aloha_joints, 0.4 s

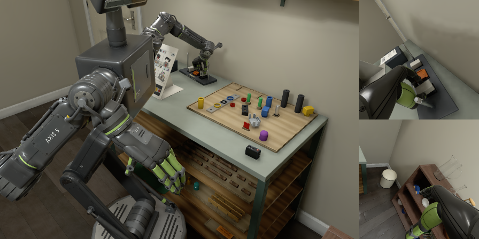R joints -35 76 80 119 90 -98 15, 314 -461 359, 0 0 -100, 100 0 0, 96, tips 15 -12 123, 21 106 124, 4 106 125, -13 107 122, -28 104 102. L joints 59 100 -96 77 65 -69 136, 171 769 64, 12 13 -98, 77 -64 1, 17, tips 17 -30 124, 23 -63 125, 4 -61 125, -10 -43 56, -22 -42 51. Torso joints 440. Base. Camera 495 -877 801, -23 80 -55, 96 27 -1
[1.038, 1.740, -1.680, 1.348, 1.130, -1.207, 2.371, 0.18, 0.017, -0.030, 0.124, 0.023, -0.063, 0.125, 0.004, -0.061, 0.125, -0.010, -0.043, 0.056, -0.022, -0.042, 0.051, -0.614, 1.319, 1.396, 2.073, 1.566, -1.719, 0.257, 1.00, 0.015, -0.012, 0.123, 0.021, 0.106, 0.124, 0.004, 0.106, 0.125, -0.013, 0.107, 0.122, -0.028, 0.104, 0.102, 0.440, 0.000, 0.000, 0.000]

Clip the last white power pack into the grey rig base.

[1.016, 1.755, -1.702, 1.388, 1.072, -1.139, 2.370, 0.03, 0.020, -0.067, 0.106, 0.021, -0.044, 0.118, 0.005, -0.044, 0.116, -0.010, -0.043, 0.056, -0.021, -0.041, 0.052, -0.614, 1.319, 1.396, 2.073, 1.566, -1.718, 0.257, 1.00, 0.015, -0.012, 0.123, 0.021, 0.106, 0.124, 0.004, 0.106, 0.125, -0.013, 0.107, 0.122, -0.028, 0.104, 0.102, 0.440, 0.000, 0.000, 0.000]
